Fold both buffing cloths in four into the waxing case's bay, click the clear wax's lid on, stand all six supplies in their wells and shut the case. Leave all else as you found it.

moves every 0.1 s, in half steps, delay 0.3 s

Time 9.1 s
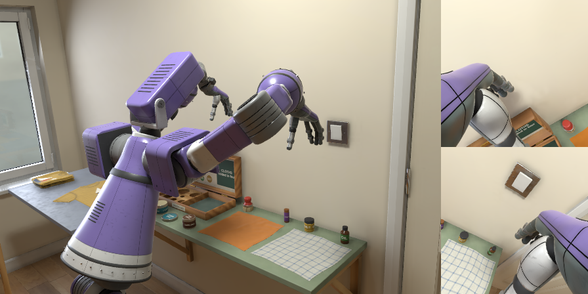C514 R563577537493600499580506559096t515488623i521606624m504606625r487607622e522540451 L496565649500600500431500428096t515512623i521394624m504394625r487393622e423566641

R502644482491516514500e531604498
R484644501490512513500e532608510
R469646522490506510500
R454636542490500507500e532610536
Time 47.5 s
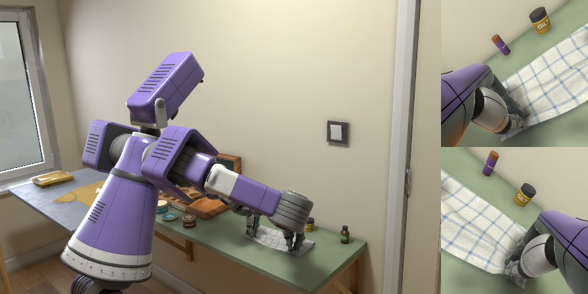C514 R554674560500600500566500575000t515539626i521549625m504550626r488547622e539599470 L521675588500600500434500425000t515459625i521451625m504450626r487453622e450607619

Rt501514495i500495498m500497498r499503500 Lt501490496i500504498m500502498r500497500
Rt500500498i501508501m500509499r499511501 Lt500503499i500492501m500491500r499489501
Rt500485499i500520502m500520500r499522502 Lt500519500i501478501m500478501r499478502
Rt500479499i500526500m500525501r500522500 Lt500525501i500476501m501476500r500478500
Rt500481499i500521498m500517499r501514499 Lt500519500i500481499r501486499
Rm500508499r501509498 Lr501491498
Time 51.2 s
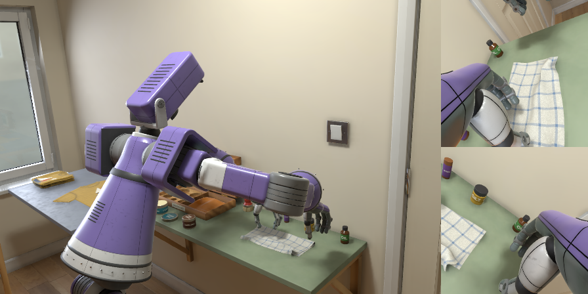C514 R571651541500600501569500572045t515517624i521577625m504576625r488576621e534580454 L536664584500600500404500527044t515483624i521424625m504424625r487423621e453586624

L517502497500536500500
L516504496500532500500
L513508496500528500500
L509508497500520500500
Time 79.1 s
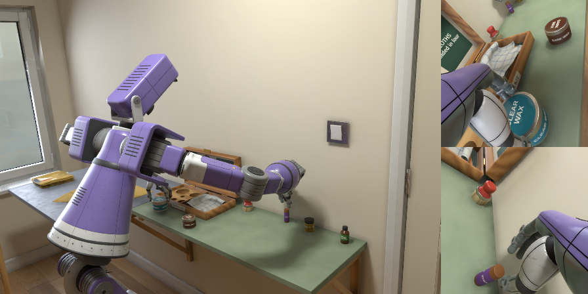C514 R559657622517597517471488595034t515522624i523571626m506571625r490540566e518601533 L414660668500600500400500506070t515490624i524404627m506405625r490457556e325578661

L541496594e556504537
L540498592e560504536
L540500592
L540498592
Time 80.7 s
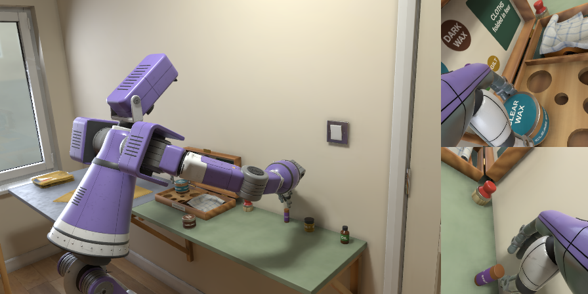C514 R559657622517597517471488595034t515522624i523571626m506571625r490540566e518601533 L435659716499600500400499506070t517490624i524404627m506406625r490457556e358587676

L504508504
L500508503
L500508500
L500510500
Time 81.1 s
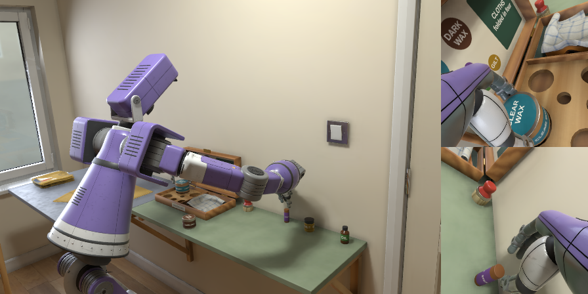C514 R559657622517597517471488595034t515522624i523571626m506571625r490540566e518601533 L436661718499600500400499506070t517490624i524404627m506406625r490457556e360587677

L500510500t499476497e504500501
L500510500e504498501
L500510500
L500510500
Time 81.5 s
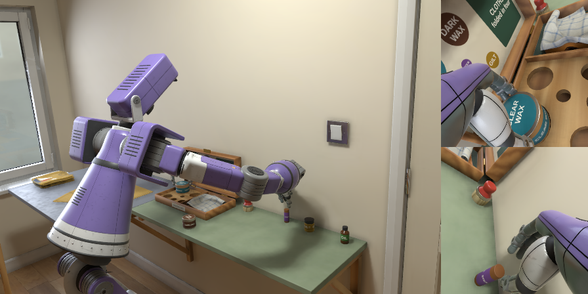C514 R559657622517597517471488595034t515522624i523571626m506571625r490540566e518601533 L436663718499600500400499506070t516490624i524404627m506406625r490457556e361588677

L500510500
L500508500
hold
hold
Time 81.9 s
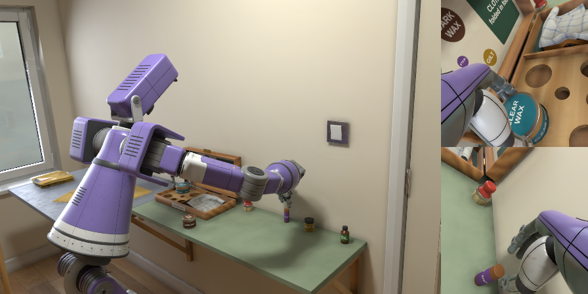C514 R559657622517597517471488595034t515522624i523571626m506571625r490540566e518601533 L436665718500600500400500506070t516490624i524404627m506406625r490457556e362589677

L500500500
hold
hold
hold
L500500500
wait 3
R500520500t500503500i500496500m500497500 L500502500t500483499i500504501m500511500
R501540501t500505500i500494500m500495500 L500504500t500495500i500501500m500503500
R501546501t500505500i500494500 Lt500501500i500499500m500499500
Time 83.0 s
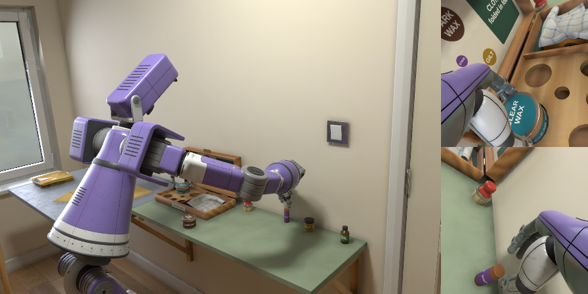C514 R559657622517597517471488595034t515522624i523571626m506571625r490540566e518601533 L436665718500600500400500506070t515491624i524404627m506406625r490457556e361589677

R501540501t500505500i500494500m500495500 Lt500501500i500499500m500499500
R500526500t500504500i500494500m500495500 Lt500501500i500498500m500498500
Rt500504500i500494500m500495500 L499500499t500502500i500498500m500498500
Rt500502500i500493500m500495500 L499488499t500506500i500497499m500496500r500501502
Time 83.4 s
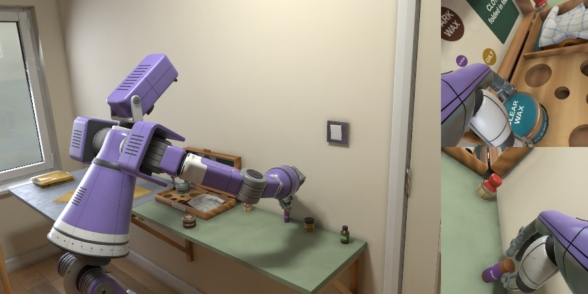C514 R560665622517597517471488595023t515527624i523564626m506566625r490540566e517605536 L436665718500600500400500506074t515493625i524402627m506404625r490457556e362589677

Rt500499500i500499499m500495500 L499476501t500511499i500495498r500501505
Rm500495500 L500464500t500508500i500494498r500503506
Rt501507498i500495498m500499499r500500499 L500456500m500501500r500502506
Rt501513497i499492498m500499498r500500498 L501456501i500499500m500503500r500501505
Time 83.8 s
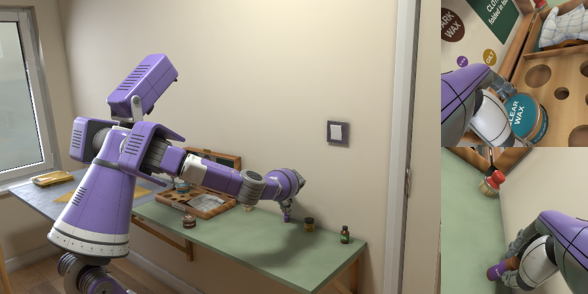C514 R560666622517597517471488595017t515528625i524560626m506560626r490540566e516606536 L435663718499600500400499506084t515499624i524399626m506400625r490458558e361588677

Rt501514497i499492499m500498498r500500497 L500468500i500501501
Rm500496498r500500497 L501484499i500503501m500502500r500500502
Ri498492497r500500497 L500496500i500504501
Rt502511497i498491497r500500497 Li500500499
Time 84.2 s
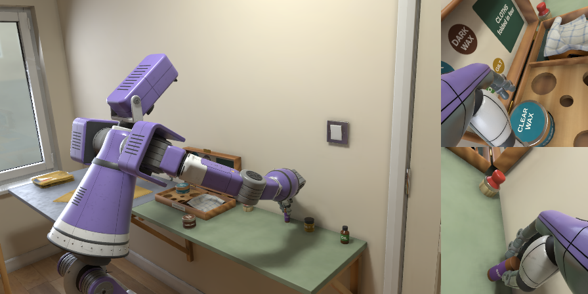C514 R560667622517597517471488595015t514530624i524559626m506560625r490540565e516606536 L435655718500600500400500506089t515503625i524396625m506402625r490460565e358585677

Rt503512497r500500497 L500500500i500501499
R499494501r500500497 L499496499t500498500i500496499m500503500
R497468503t503513496m500495498r500500497 L485474493500498500500t500496500i500501498m500505500
R490442507i498491497r500501497 L466452483500492500500t500496500i500504498m500505500
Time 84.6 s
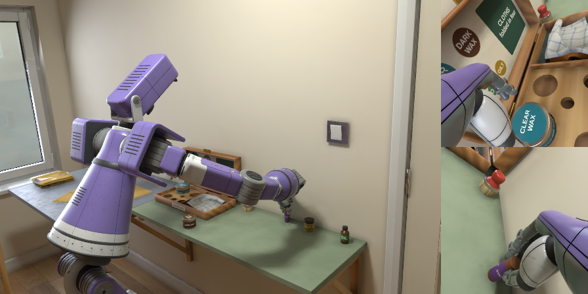C514 R560666622517597517471488595015t514530624i524559626m506560625r491540561e516606536 L436654718499600500400500506085t515503625i524403627m506403625r490460566e358584677

R464440521 L435458468500484500500t500496500i500508499m500505500
R435458539t503514496e509478486 L410478457500478500500t500496500i500503500
R417476550i498490496r499501499 L399492451499476499500t500499500m500501500
R413486554t503515496i498489496 L400496449499478499500t500494500i500503500m500503500r500500499
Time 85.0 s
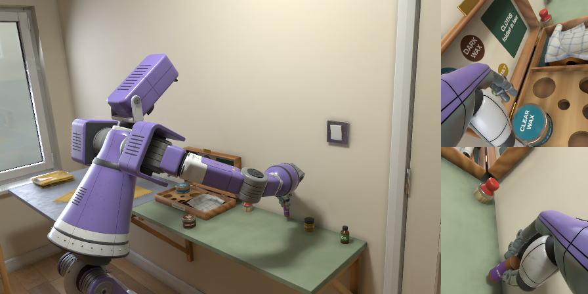C514 R556657624517597517471488595014t514530624i524559626m506559625r490541557e518602533 L428647714499600500400499500075t515499625i524408625m506409625r490460566e347580674

R410492557r500502499 L400500449499478499500t500499500i500499500m500501500r500500501
R409496558t503516496 L402506451499478499500t500494500i500502500m500503500r500500499
R405498560r500501500 L418516459499480501500t500502500m500499500r500500501
R405498560 L445526473499486501500
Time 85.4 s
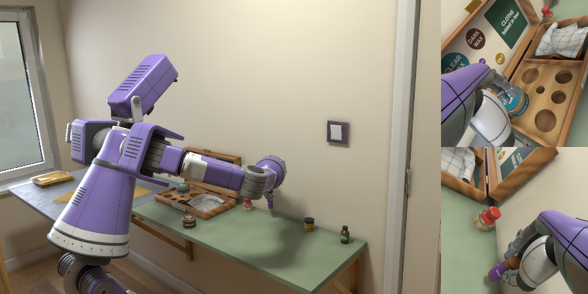C514 R538654635517597517471488595014t514530624i525558626m506559625r490542556e519601535 L407646703500600500401500483068t515494625i523410626m506412625r490460565e325577661

R406500558e491508548 L473520487e483502480
R406502558e488510554
R405500560e484514558
R406502558
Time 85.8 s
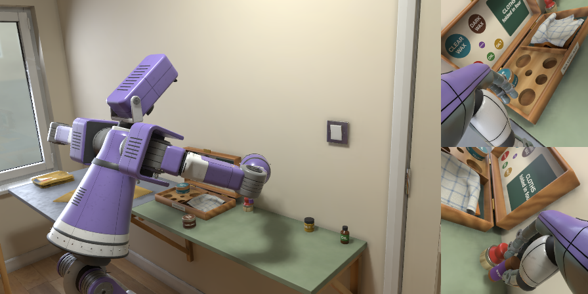C514 R518653648517597517471488595014t514530625i525558626m506559625r490543556e517603543 L394650697500600500404500472069t515496625i523411626m506411625r490460566e315574651

R406498558
R406500558t504515495i497489496
R405500560
R405500560
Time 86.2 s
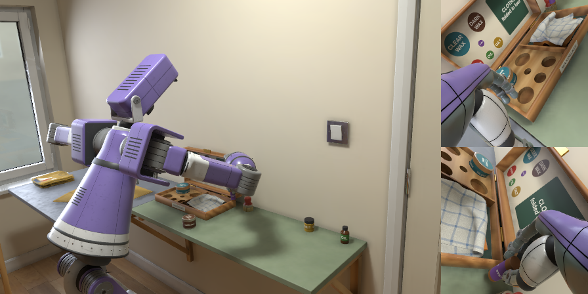C514 R498653660517597517471488595014t514530625i525558626m506559625r490543556e513606557 L394650697500600500404500473070t515496625i523411626m506411625r490460566e315575651

R406500558e454510570
R406500558e450506572
R406498558e443504570
R406498558e436504569
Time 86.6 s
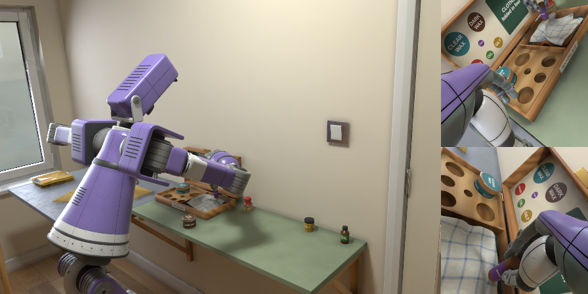C514 R477654673517597517471488595014t515530624i524558626m506559625r490543556e503610572 L394650697500600500404500473070t515496625i523411626m506411625r490460566e315575651

R407500557e433500566
R405502557e430486568
R407502557e436464569
R415504553e434460561
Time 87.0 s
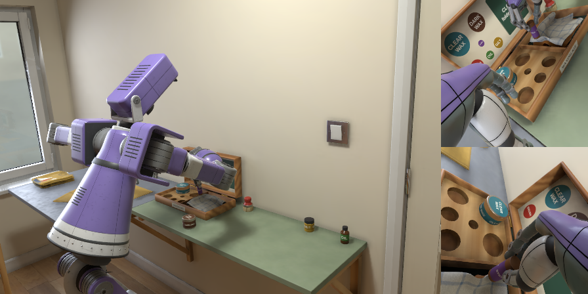C514 R457654685517597517471489595014t515530624i524558626m506559625r490543556e490610587 L394650697500600500404500473070t515496625i523411626m506411625r490460566e315575651

R437520539e439484540
R459530526
R483524511
hold
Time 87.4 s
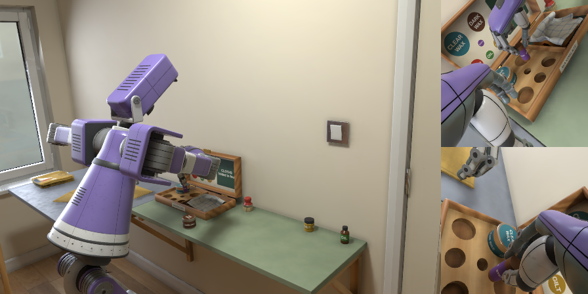C514 R439655696517597517471489595014t515530624i524558626m506559625r490543556e475604600 L394650697500600500404500473070t515496625i523411626m506411625r490460566e315575651

hold
hold
R500500500
hold
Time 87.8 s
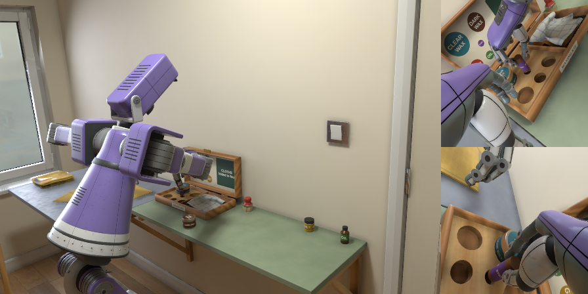C514 R437658697517597517471488595014t515530624i524558626m506559625r490543556e472605601 L394650697500600500404500473070t515496625i523411626m506411625r490460566e315575651

Rt504516496i497488496m500496499 L499500501
hold
hold
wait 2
R506500503497500508500
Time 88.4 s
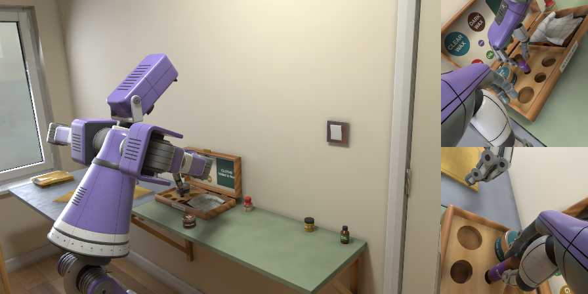C514 R437658697517597517471488595014t515530625i524559626m507559625r490543556e472605601 L394650697500600500404500473070t515496625i523411626m506411625r490460566e315575651

R510502507494500514500
R508506506494500511500
R503508503
R500510500
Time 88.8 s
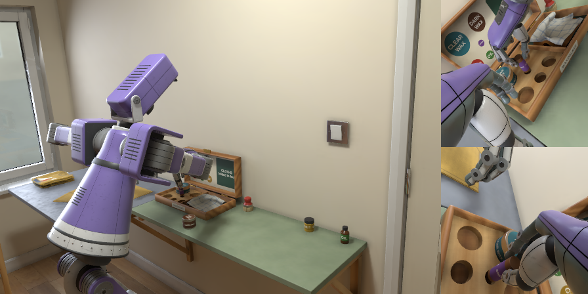C514 R438659698513598516472489595014t516530625i524559626m507559625r490543556e472605601 L394650697500600500404500473070t515496625i523411626m506411625r490460566e315575651

R500512500
R500512500
R501512499
R501510499
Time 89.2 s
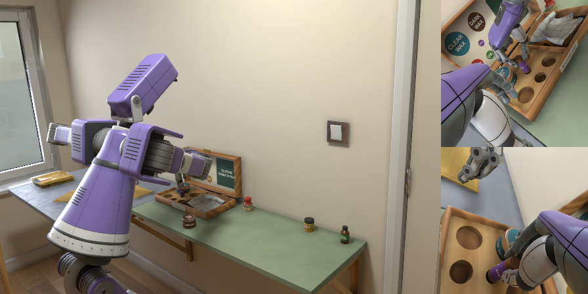C514 R438660698510599514472489595014t516530625i524559626m507559625r490543556e471606601 L394650697500600500404500473070t515496625i523411626m506411625r490460566e315575651

R500510500
R500510500
R500510500
R500508500
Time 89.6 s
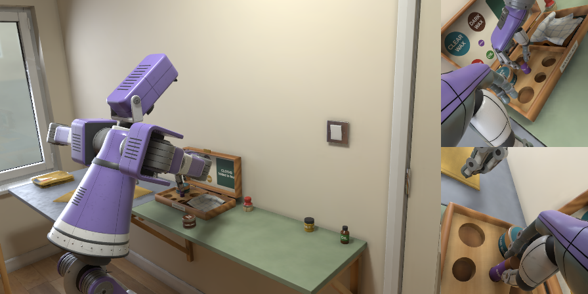C514 R438663698510599514472489595014t516530625i524559626m507559625r490543556e470607601 L394650697500600500404500473070t515496625i523411626m506411625r490460566e315575651

hold
hold
R500500500
hold
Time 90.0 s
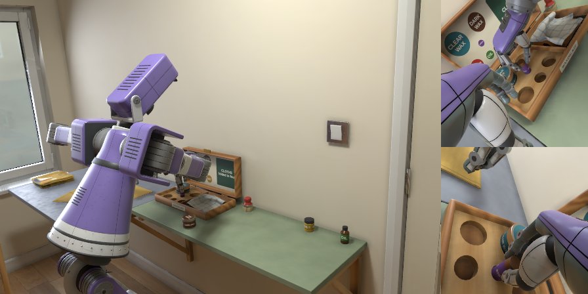C514 R438664698510599514472489595014t515530625i524559626m507559625r490543556e470607601 L394650697500600500404500473070t515496625i523411626m506411625r490460566e315575651

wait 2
Rt502511497i498491497m500498499
R500502500t501503499i500497499m500499500
Rt500499500i500501500m500501500
R500504500t500499500i500502500m500502500
Rt500498500i499502500m500502500
Rt500498500i500502500m500503500
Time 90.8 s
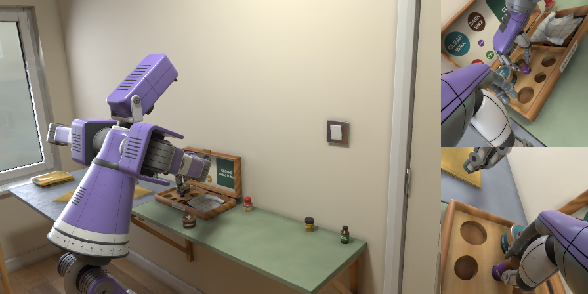C514 R438664698510599514472489595016t515528625i524559626m507560626r490543556e470607601 L394650697500600500404500473070t515496625i523411626m506411625r490460566e315575651

Rt500495500i500508500m500507500r500499502
Rt500491500i500513499m500511500r500499505
Rt500487500i500516499m500515500r500499505
Rt500489500i500512500m500512500r500499506
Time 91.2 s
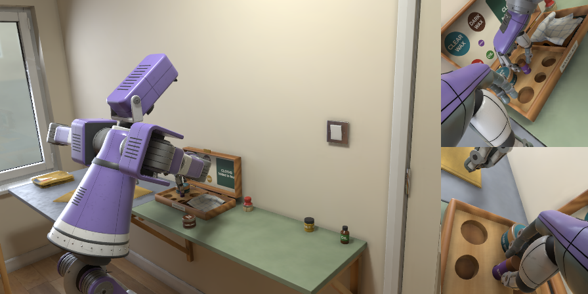C514 R438665698510599514472489595023t515525625i524564626m507564625r490543556e470608601 L394650697500600500404500473070t515496625i523411626m506411625r490460566e315575651

Rt500495500i500507500r500499505
Rm500505500r500499504
Rr500499502
Rm500505501
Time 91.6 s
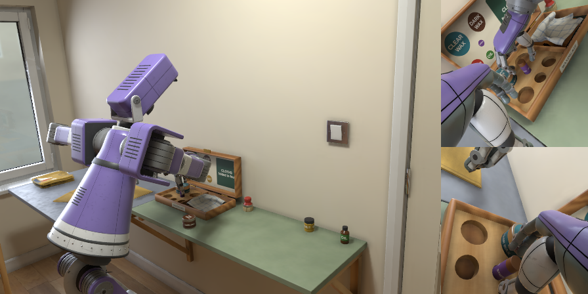C514 R438665698510599514472489595050t515513625i524580626m507577625r490541564e470608601 L394650697500600500404500473070t515496625i523411626m506411625r490460566e315575651

Rm500505501
Rm499506501
hold
R499498501m500507501
L504502493
L526502466500506500500
R503494500m500507501 L549500438500512500500
R514472492m500508501 L563500422500516500500
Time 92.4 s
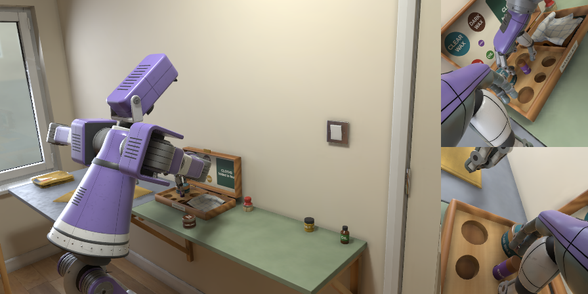C514 R438664698510599514472489595051t515513625i524581626m506578625r490540566e470608601 L394650697500600500404500473070t515496625i523411626m506411625r490460566e315575651

R531454481500502500500e557476487 L570500415500518500500
R557464461501504499500m500500499e582474470 L572500410500518500500
R578482443500506500500m500496500e590494449 L572500407500518500500
R588494436501506501500m500495500e584512434 L570500409500518500500
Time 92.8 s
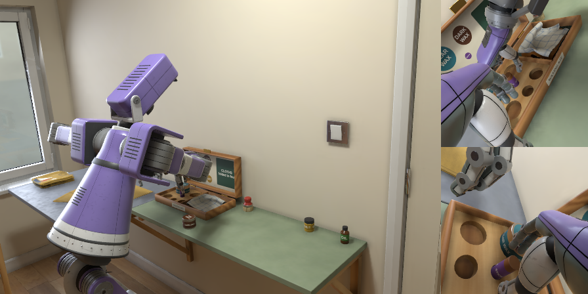C514 R440660697510598514472489595055t515513625i524581626m506585626r490540566e476605599 L404650683500600500402500481070t515496625i523411626m506411625r490460566e318575654

R591498436501506501500 L573500409499518499500
R590500437500506500500 L572500410499518499500
R590502437500506500500 L572500410500518500500
R590502437500506500500 L570500409500518500500e591520551
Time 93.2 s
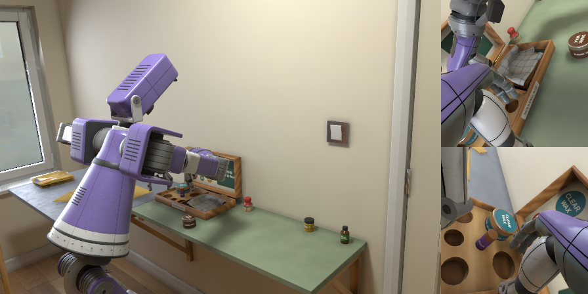C514 R456656685511598515476488596053t515513625i524581626m506581626r490540566e494606586 L420650664500600500400500495070t515496625i523411626m506411625r490460566e327578662

R591502436500506500500 L573500409500518500500e603524548
R591500436500506500500 L573502409500518500500e613530541
R588500439500506500500 L570508409499518499500e617536528
R590500437500508500500 L569518410499518499500
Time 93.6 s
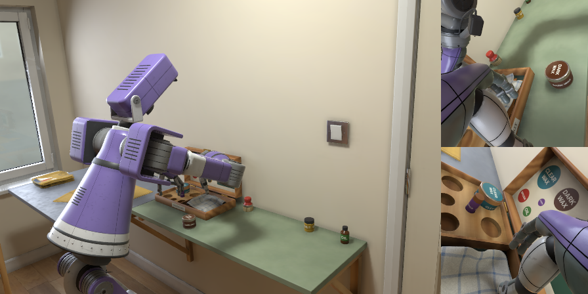C514 R476656672512598516480487597052t515513625i524581626m506581626r490540566e507606570 L435650645500600500400500508070t515496625i523411626m506411625r490460566e346583673

R587500437500506500500e532480427 L560532424500514500500
R590502435500506500500e531478425 L539552451500510500500
R590500437503506500500e525478428 L514560480
R588502439501506499500 L500540497
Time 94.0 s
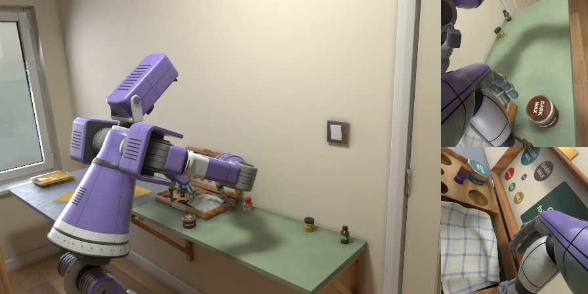C514 R495656659513598516485486598052t515513625i524581626m506581626r490540566e515603554 L450653626500600500402500521070t515496625i523411626m506411625r490460566e371592677

R587498440500506500500
R590502437500506500500 L499502501
R591502436501508501500
R587500437503506500500
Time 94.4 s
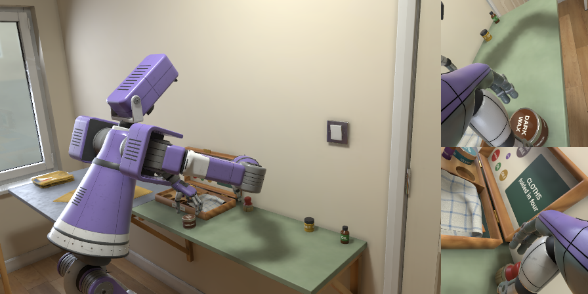C514 R514656646514598517489485598052t515513625i524581626m506581626r490540566e519598540 L454662622500600500403500524070t515496625i523411626m506411625r490460566e374597676

R587500440501506499500e503476455
R588500439500506500500
R588500439500506500500
R588502436501506499500
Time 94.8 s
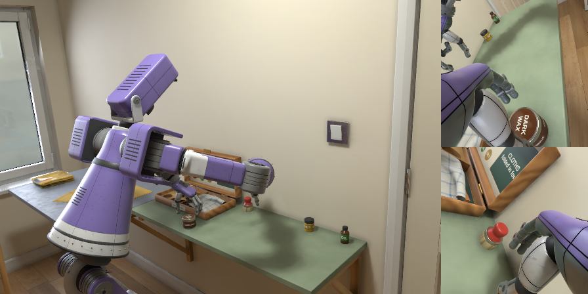C514 R533657632514597517494484598052t515513625i524581626m506581626r490540566e520594528 L454662622500600500403500524070t515496625i523411626m506411625r490460566e374597676

R588500436501506499500
R590500437500508500500
R590500437500508500500
R586502439501506499500
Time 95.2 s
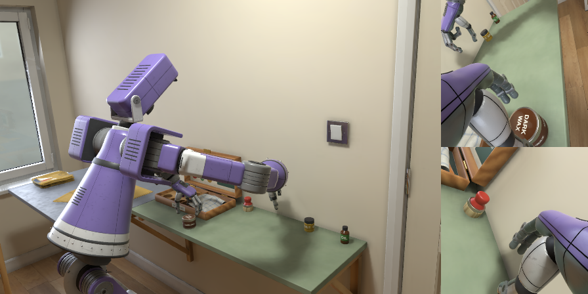C514 R552657619515597517498483598052t515513625i524581626m506581626r490540566e520593521 L454662622500600500403500524070t515496625i523411626m506411625r490460566e374597676

R583506442501506499500
R566518455e500512517
R547526468e498514521
R523516486501502499500e500508511
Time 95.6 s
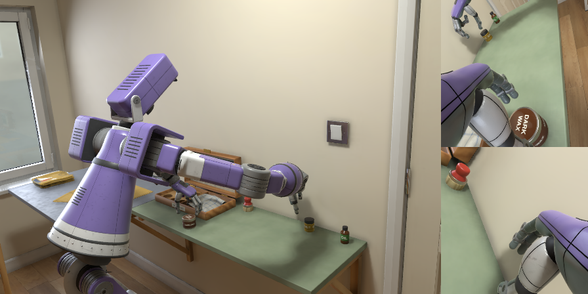C514 R571657605516597517504482598052t515513625i524581626m506581626r490540566e519596520 L454662622500600500403500524070t515496625i523411626m506411625r490460566e374597676

hold
hold
hold
L501514504t500498500i500502500m500503500
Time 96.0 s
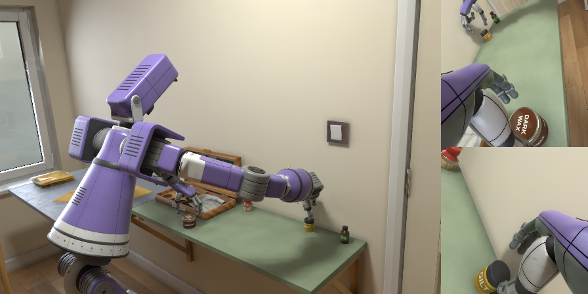C514 R579660600516597518505481598052t515513625i524581626m506581626r490540566e519598523 L454662622500600500403500524070t515496625i523411626m506411625r490460566e374597676

L503528509t500496500i500504500m500505500
L503534506m500505500
L501530501t500496500i500504500m500505500
L500520500t500496500i500504500m500505500
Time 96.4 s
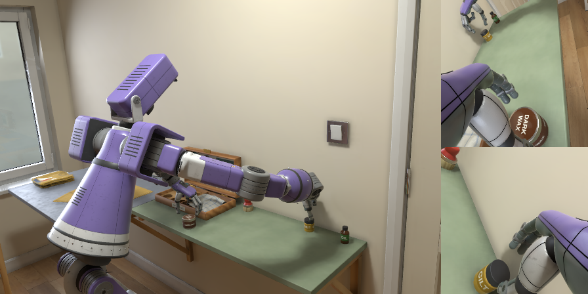C514 R579660600517597518505481598052t515513625i524581626m506581626r490540566e519598523 L454664622500600500403500524068t515495625i523412626m506412625r490460566e374599675

Li500504500m500505500
Lt500496500i500504500m500505500
Li500504500m500505500
Lt500501500i500505500m501500500
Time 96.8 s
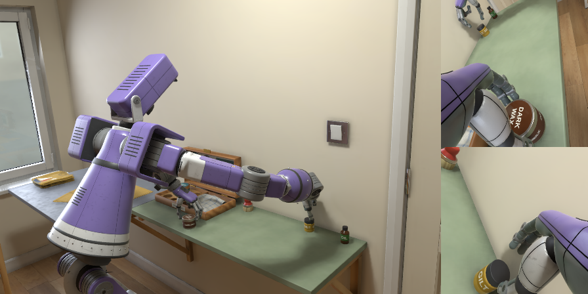C514 R579660600517597518505481598052t515513625i524581626m506581626r490540566e519598522 L454669623500600500403500524057t515490625i523417626m506419625r490460566e374601675

Li500505500
Lt500494499i500501499m500503499r500500499
Lt500487499i500503499m500506499r500500497
Lt501483498i500505499m499507498
Li499507500r500500497
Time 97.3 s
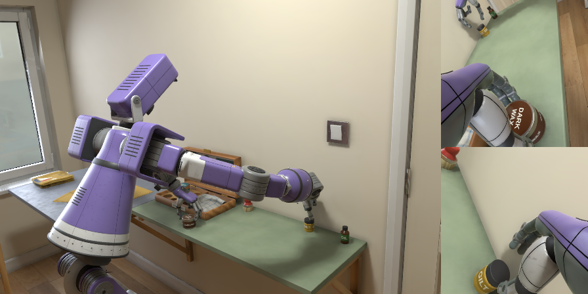C514 R579660600517597518505481598052t515513625i524581626m506581626r490540566e519598522 L454669623500600500403500524054t515491625i524422626m507421625r490460566e374601675

L500494500t501484498i499508499m500509498r500500497
L500470500r500500497
L500444508t500485499r500500497
L501442538
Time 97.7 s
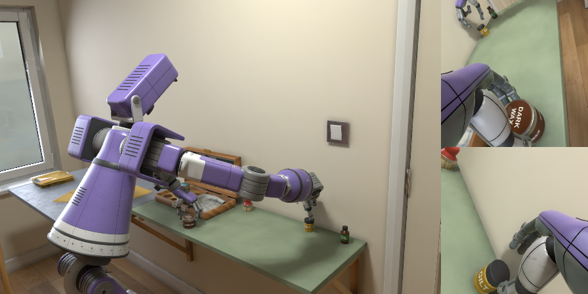C514 R579660600517597518505481598052t515513625i524581626m506581626r490540566e519598522 L454669623500600500403500524052t516488624i524421625m506421625r490460562e374601675

L501456569r500499497e469440514
L502472591e463440511
L502486596
L502492599t501484498r500499499
